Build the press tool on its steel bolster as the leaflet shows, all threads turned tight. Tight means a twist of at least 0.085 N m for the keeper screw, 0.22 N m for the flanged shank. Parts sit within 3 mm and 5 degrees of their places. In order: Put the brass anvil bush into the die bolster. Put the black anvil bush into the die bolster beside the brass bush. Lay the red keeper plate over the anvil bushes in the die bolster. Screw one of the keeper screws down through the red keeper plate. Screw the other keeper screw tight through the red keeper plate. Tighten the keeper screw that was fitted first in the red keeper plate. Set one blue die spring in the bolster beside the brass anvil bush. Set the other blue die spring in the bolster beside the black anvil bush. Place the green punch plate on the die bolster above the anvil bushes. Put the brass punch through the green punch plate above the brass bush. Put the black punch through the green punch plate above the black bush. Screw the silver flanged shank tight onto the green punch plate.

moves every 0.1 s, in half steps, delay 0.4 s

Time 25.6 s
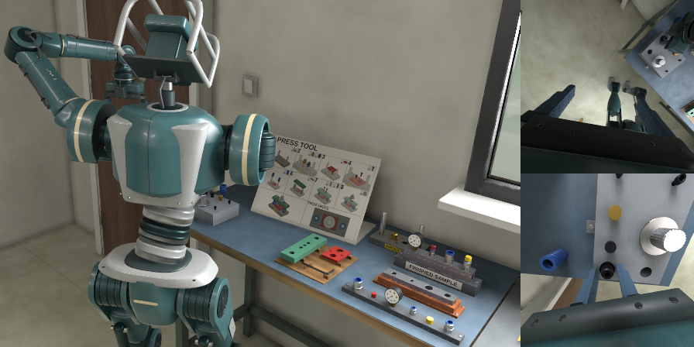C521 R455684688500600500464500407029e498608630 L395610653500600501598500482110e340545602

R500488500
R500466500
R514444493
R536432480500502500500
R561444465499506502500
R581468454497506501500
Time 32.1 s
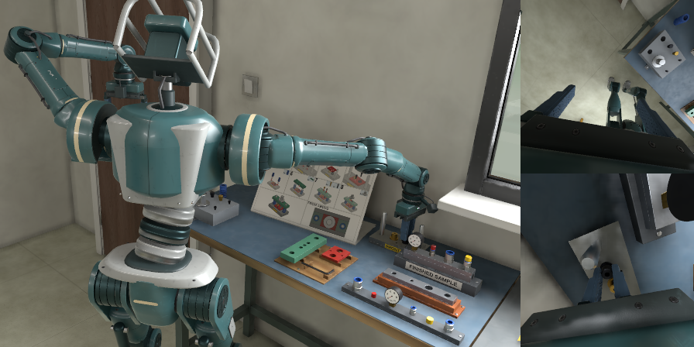C521 R628688616500600500425500434019e578602569 L395610653500600501598500482110e340545602

hold
R500502500500502500540
R500502500500502500540
R500502500500500500540
R500500500500500500540
R500498500500500500532
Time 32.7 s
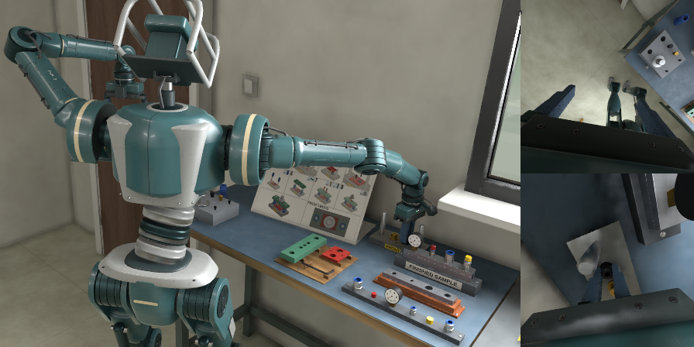C521 R628689616500600500425500434019e578603570 L395610653500600501598500482110e340545602

hold
R500500500
hold
hold
hold
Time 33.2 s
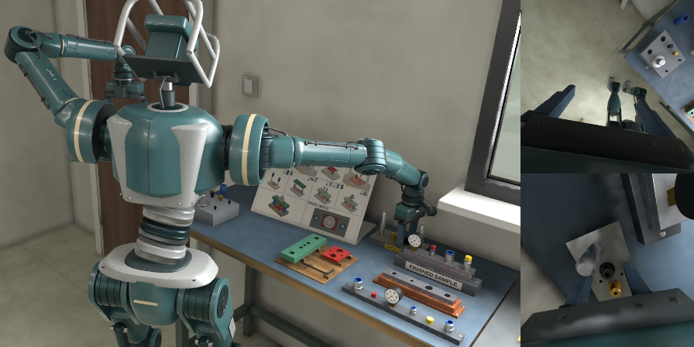C521 R628690616500600500425500434060e578603570 L395610653500600501598500482110e340545602

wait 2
R500488500
R498468499500502500500
R482456491500514500500
R450460479500532500500
R422474469500548500500
R406486464500560500500
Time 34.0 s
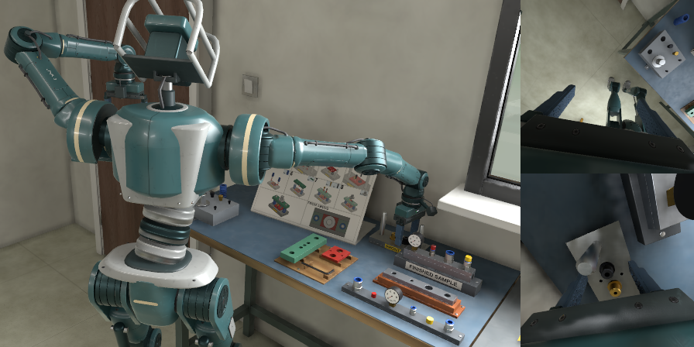C521 R628689616500600500425500434074e578603570 L395610653500600501598500482110e340545602

R400494464499568502500
R395498464499572502500
R395500461499574502500
R395500461500576500500
R396502462499574502500e484512441
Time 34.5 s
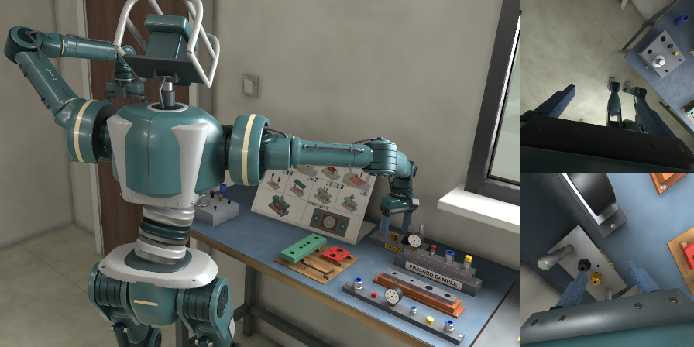C521 R614681611501600500408501461074e580598550 L395610653500600501598500482110e340545602

R398502463499570502500e483518448
R404506464499564502500e485512457
R416512467499554502500e489504468
R436522476499540502500
R464530487500524500500
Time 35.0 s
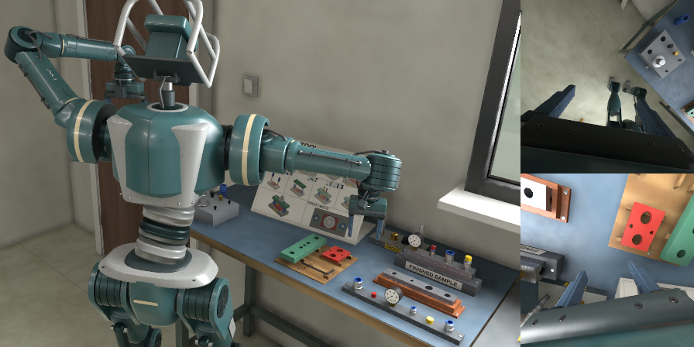C521 R587680601501600500403501526074e577601531 L395610653500600501598500482110e340545602

R486528496500512500500
R496516498
hold
hold
hold
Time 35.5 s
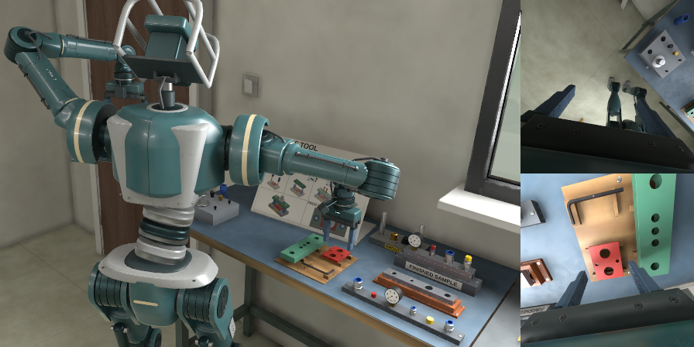C521 R569685594500600500422500563074e575602525 L395610653500600501598500482110e340546602

hold
R500510500
R501520498e507488514
R501524498
R502520501
R501514503
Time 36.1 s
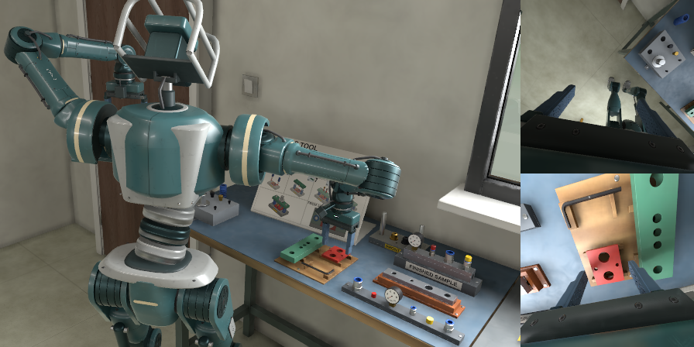C521 R568687594500600500424500564074e575602525 L395610653500600501598500482110e340545602

R500510500
hold
hold
hold
R500500500500500500460
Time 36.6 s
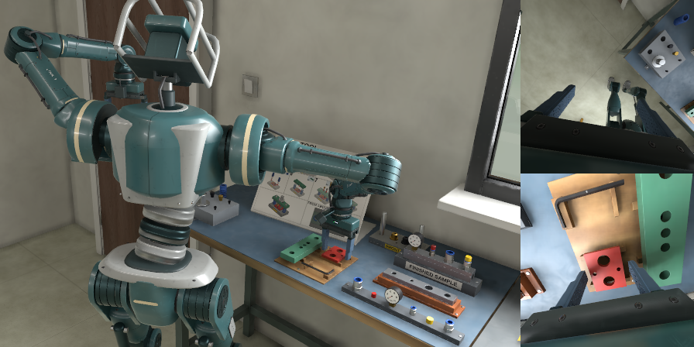C521 R568692594500600500423500564074e576600529 L395610653500600501598500482110e340545602

R500500500500500500460
R500500500500500500460
R500500500500500500460
R500500500500500500490
R500500500500500500490
R500488500500498500490
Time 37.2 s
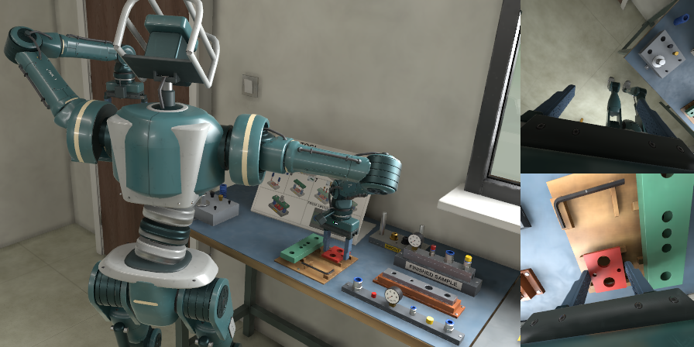C521 R568692594500600500423500564058e577600529 L395610653500600501598500482110e340545602

R500468500500494500500
R506444501500482500500
R516422503500466500500
R539424507499452502500
R568442510499444502500
R592468517500438500500
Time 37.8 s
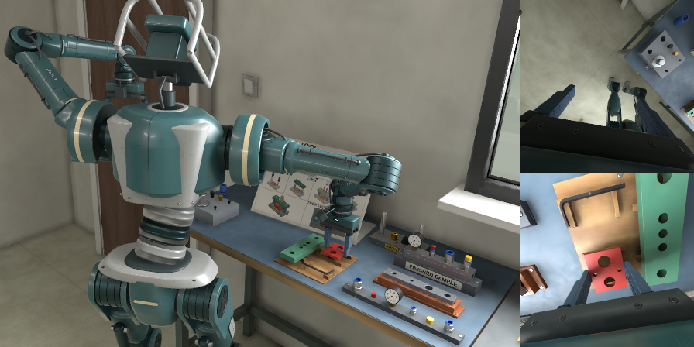C521 R569688594500600500421500562058e576600528 L395610653500600501598500482110e340545602

R599488525502432501500
R598498535500430500500
R596498545501428498500
R592498553501428498500
R591500556501430498500
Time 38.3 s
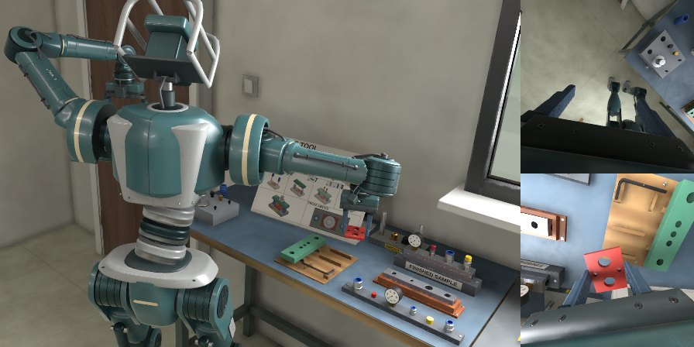C521 R584674596500600500402500519058e575600524 L395610653500600501598500482110e340545602

R587502559501434498500
R586506561500436500500
R576516554500444500500e503500601
R560532542501454498500e497502591
R538540527501468498500e492512569
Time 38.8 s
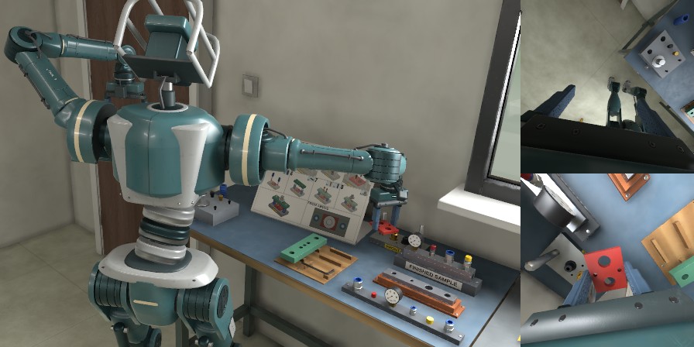C521 R609674609500600500410500457058e579598541 L395610653500600501598500482110e340545602

R517542510501482498500
R504532502501492498500
hold
R500502500
hold
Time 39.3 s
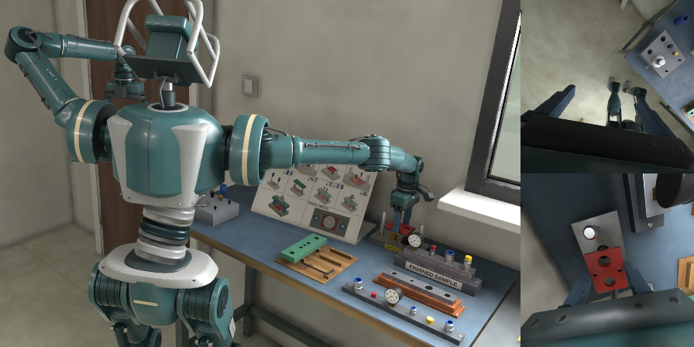C521 R624681620499600500434499425058e579600565 L395610653500600501598500482110e340545602

hold
hold
R501502498
R501506498
R501508498
R500510500
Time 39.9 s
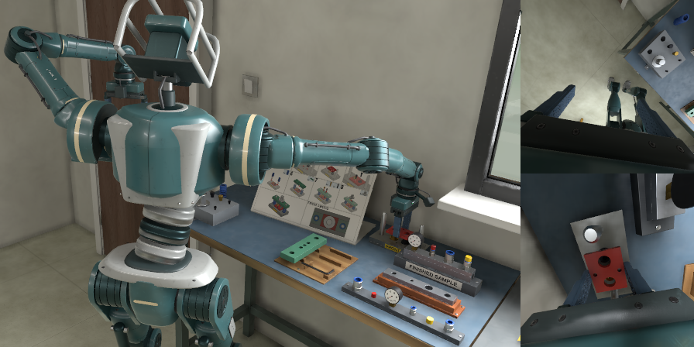C521 R625684620500600500435500424058e579601567 L395610653500600501598500482110e340545602

R500514500
R500516500
R500516500
R500514500
hold
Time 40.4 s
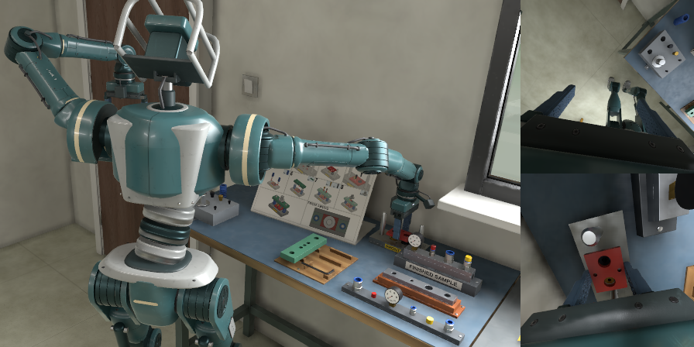C521 R625686619500600500435500424058e579602567 L395610653500600501598500482110e340545602

hold
hold
R500502500499500502510
R500502500499500502508
hold
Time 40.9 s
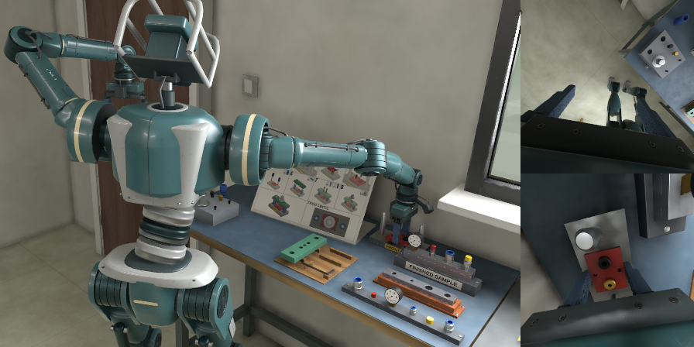C521 R625690619500600500435500424058e578604569 L395610653500600501598500482110e340545602

hold
R500488500
R500464500
R485442495500498500500
R459432487500494500500
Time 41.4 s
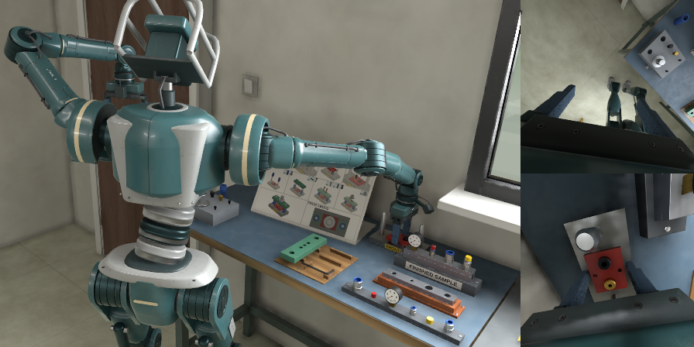C521 R625690620500600500435500424066e578604569 L395610653500600501598500482110e340545602

R432444479500490500500
R409468472500490500500
R396488473500488500500
R389496474499488502500
R388500484499488502500
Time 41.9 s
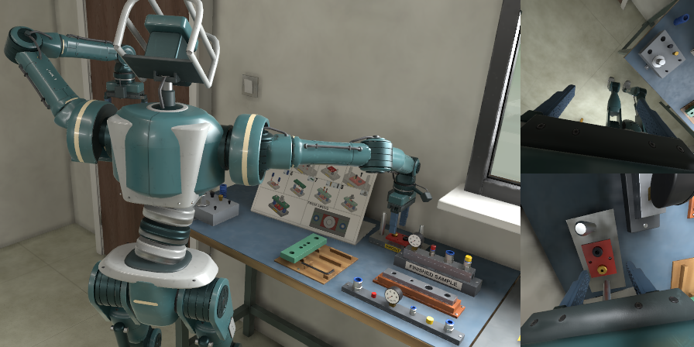C521 R619678618500600500438500422066e580599561 L395610653500600501598500482110e340545602

R387500500499488502500
R388500518499486502500
R392498533499486502500
R395498543499486502500
R399498550499486502500
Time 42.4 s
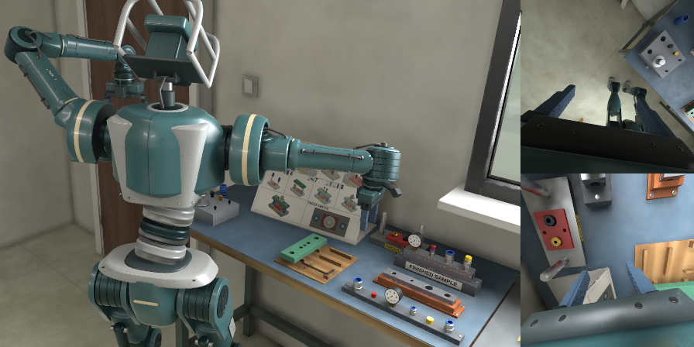C521 R592675612501600500446501416066e580598542 L395610653500600501598500482110e340545602

R400498552500486500500e502490574 Le498500499
R400498552500486500500
R402496553502486501500
R401498550499486502500
R400496552500484500500
